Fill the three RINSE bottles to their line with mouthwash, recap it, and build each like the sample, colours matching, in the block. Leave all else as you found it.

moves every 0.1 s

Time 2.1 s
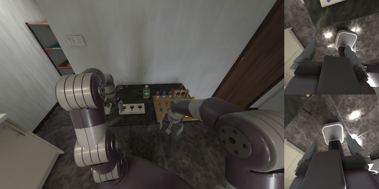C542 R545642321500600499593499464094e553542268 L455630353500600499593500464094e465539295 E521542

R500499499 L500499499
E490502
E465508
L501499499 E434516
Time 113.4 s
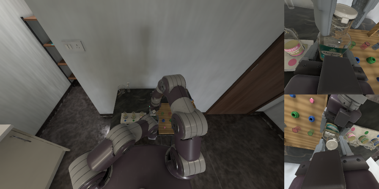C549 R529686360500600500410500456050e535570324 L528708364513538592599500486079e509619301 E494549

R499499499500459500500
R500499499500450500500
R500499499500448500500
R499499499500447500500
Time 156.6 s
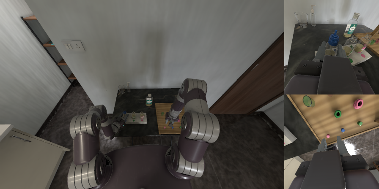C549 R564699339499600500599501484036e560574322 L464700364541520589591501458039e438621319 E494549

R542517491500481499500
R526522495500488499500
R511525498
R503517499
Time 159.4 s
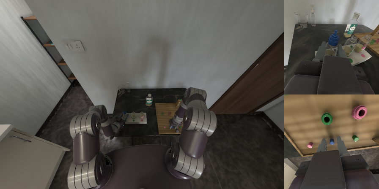C549 R574719337500600500600500503036e569593327 L464700364541520589591501458039e438621319 E494549

hold
hold
hold
hold
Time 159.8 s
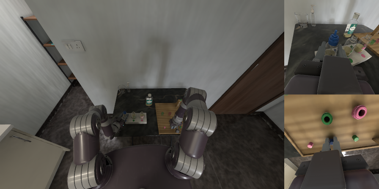C549 R574719337500600500600500503014e569593327 L464700364541520589591501458039e438621319 E494549

hold
R500485499
R498470500500499500500
R489465502500498500500
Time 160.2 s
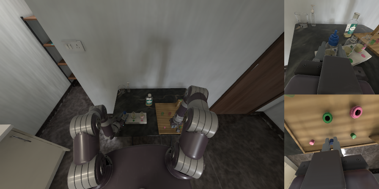C549 R573713337500600500600500503014e568587325 L464700364541520589591501458039e438621319 E494549

R478467504500496501500
R465474507500494501500
R455480509500492500500
R451483510500491500500
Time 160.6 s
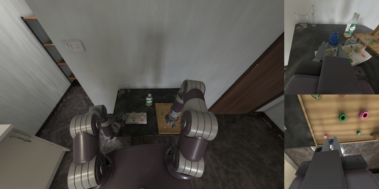C549 R560701340501600500599499511014e556576324 L464700364541519589591501458039e438621319 E494549

R450484510500491501500
R449484510500491501500
R449484510500491501500
R450483510500492502500
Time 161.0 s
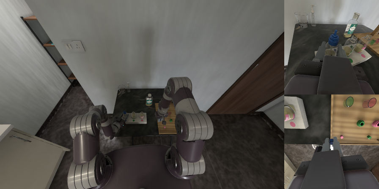C549 R539695345501600501597499525014e540571322 L464700364541519589591500458039e438621319 E494549

R450483509500492502500
R450483510500491501500
R450484509499491501500
R450484509499491501500
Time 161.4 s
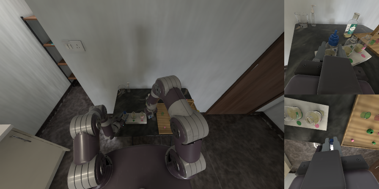C549 R518688349501600500593499536014e527568319 L464700364541519589591500458039e438621319 E494549

R450483510500491501500
R450483510500491501500
R450484510500491501500
R451484509500491501500
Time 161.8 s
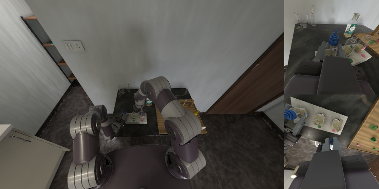C549 R496681354501600500588499548014e516569317 L464700364541519589591500458039e438621319 E494549

R451483509500491501500
R451483509501492501500
R451484509501492501500
R453487509500492501500
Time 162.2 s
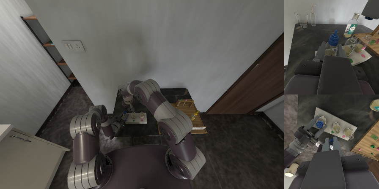C549 R475674358501600500581499559014e507572316 L464700364541519589591500458039e438621319 E494549

R459493508500492501500
R475506505
R490518502501498501500
R499514500
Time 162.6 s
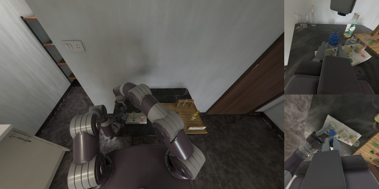C549 R463677361501600500576499565014e500580317 L464700364541519589591500458039e439621319 E494549

R501504499
hold
hold
Re498499504
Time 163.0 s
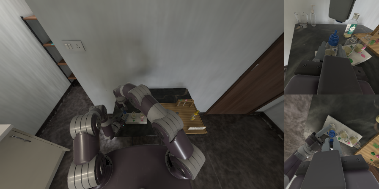C549 R463678361500600500576499565014e500581317 L464700364541519589591500458039e438621319 E494549

hold
R501500499
hold
hold
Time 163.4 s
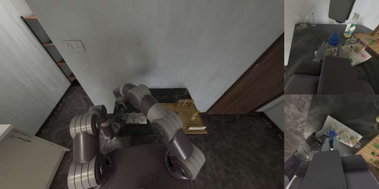C549 R463678361500600500576499565014e500580318 L464700364541519589591500458039e438621319 E494549

hold
hold
hold
R502498499
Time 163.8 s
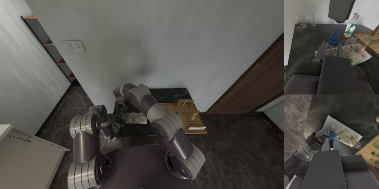C549 R463678361500600500576499565014e500580318 L464700364541519589591500458039e438621319 E494549

hold
hold
hold
R502507501
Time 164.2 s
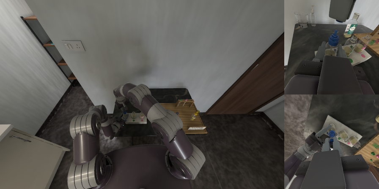C549 R463678361500600500576499565014e500580317 L464700364541519589591500458039e438621319 E494549

R502514501
R501512501
R501507500
R502507499
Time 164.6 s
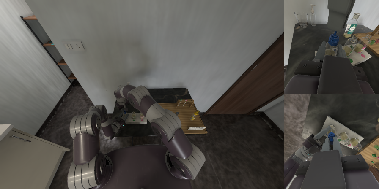C549 R463683361500600500576500565014e499584319 L464700364541519589591500458039e438621319 E494549

R502509498
R502507499
R502505499
hold
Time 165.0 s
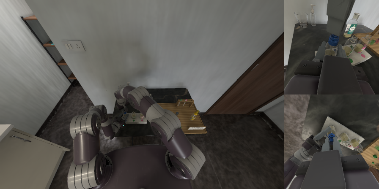C549 R463685362500600501576500565014e499585319 L464700364541519589591500458039e438621320 E494549

hold
R502500498
R502497498
hold
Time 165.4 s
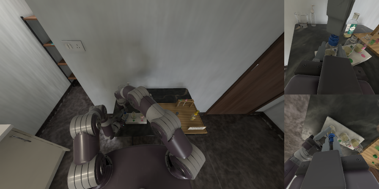C549 R463684362500600501576500565014e499585319 L464700364541519589591501458039e438621319 E494549

R502497499
hold
hold
R502499499
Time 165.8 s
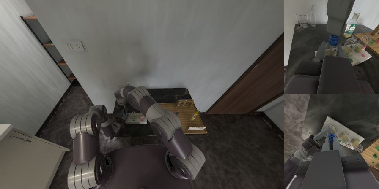C549 R464684361500600501576500565014e499584319 L464700363541519589591501458039e439621319 E494549

R501500499499500500522
R502501499
hold
hold
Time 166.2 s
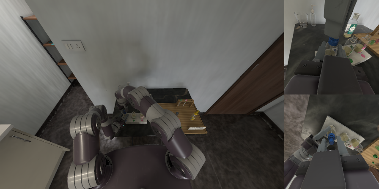C549 R464685361500600499576500565036e499585319 L464700364541519589591500458039e438621319 E494549

R500496499
R500481499
R503468500500501500512
R514469500500503500500
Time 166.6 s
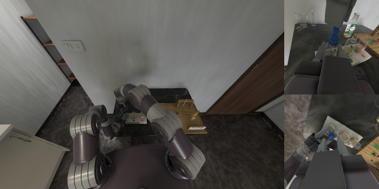C549 R464678361500600500577500564045e500580318 L464700364541519589591500458039e438621319 E494549

R526478501500506500500
R539492503500509500500
R549505504500512500500
R553511504499513500500
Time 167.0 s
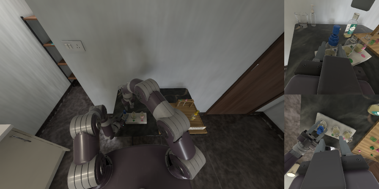C549 R479674363499600500584500554048e509572318 L464700364541519589591500458039e438621319 E494549

R554511504499513499500
R554511503500513499500
R554511503500513499500
R554511504500513499500
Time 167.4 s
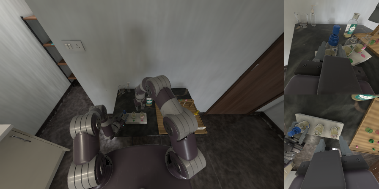C549 R502679365499600500593501537048e521570322 L464700364541519589591500458039e438621319 E494549

R554511504500513499500
R554511504500513500500
R554511504500513499500
R554511504501513499500
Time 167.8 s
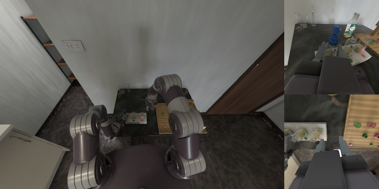C549 R524684367499600499598501518048e533571326 L464700363541519589591500458039e438621319 E494549

R553512503500513499500
R553511503500513499500
R554511504500513499500
R554511504501513499500
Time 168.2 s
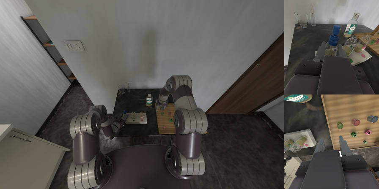C549 R547689368499600499600501498048e547575329 L464700363541519589591500458039e438621319 E494549

R554511504501513499500
R553511503500513499500
R553511504500513499500
R553511504500513499500
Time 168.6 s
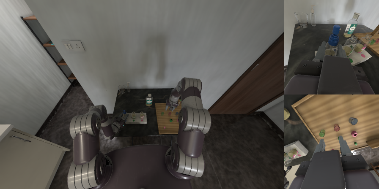C549 R570694370499600499598501479048e561580331 L464700363541520589591501458039e438621319 E494549

R553512504501512499500
R550514504501512499500
R544518503500511499500
R528523502500507499500
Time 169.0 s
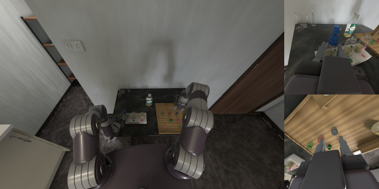C549 R590701372499600499592501462048e574590331 L464700363541520589591501458039e438621319 E494549

R511526500
R502517499
hold
hold
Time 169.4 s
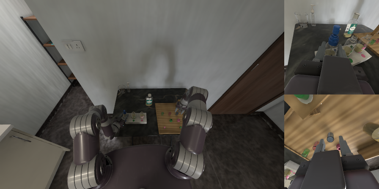C549 R593708372499600499591500459048e576597332 L464700363541520589591501458039e438621319 E494549

hold
hold
hold
hold
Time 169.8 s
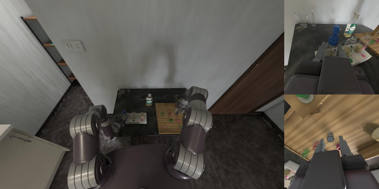C549 R593708372500600500591500460048e576597332 L464700363541520589591501458039e438621319 E494549

R498500500
hold
hold
hold
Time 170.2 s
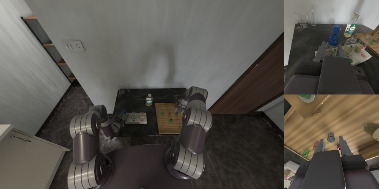C549 R593708372500600499591500460048e576597333 L464700363541520589591501458039e438621319 E494549

R498509499501499500500
R496519499
R496523499
R498521500
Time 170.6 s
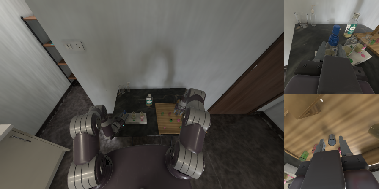C549 R592714372500600500592500460048e575602334 L464700363541520589591501458039e438621319 E494549

R500513499
hold
hold
R500499499500500500460
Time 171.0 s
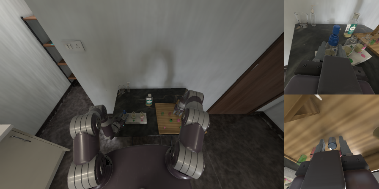C549 R592719372500600500592500460048e576606334 L464700363541520589591501458039e438621319 E494549

R500499499500499500460
R500499499500499500464
hold
hold
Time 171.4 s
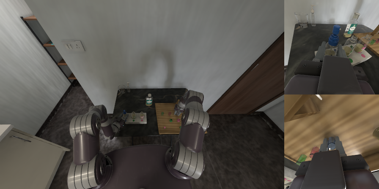C549 R592719372500600500592500461026e576606334 L464700363541520589591501458039e438621319 E494549

hold
R500484500
R498470500
R489465498500498500500
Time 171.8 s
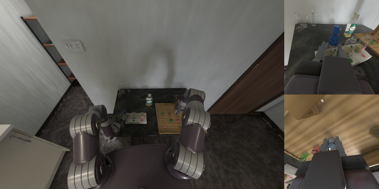C549 R592713373500600501592500461026e575600333 L464700363541520589591501458039e438621319 E494549

R477467496500495500500
R464474496500491500500
R454481495499489500500
R450485494499488500500
